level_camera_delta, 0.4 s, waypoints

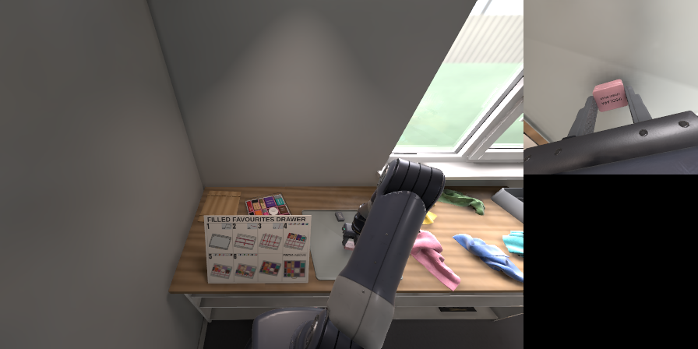R 413 773 419, 0 100 0, 98 0 -21, 43. Base. Camera 825, 0 64 77, 100 0 0

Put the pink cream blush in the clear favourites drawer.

R458455537500495499490 B500500500
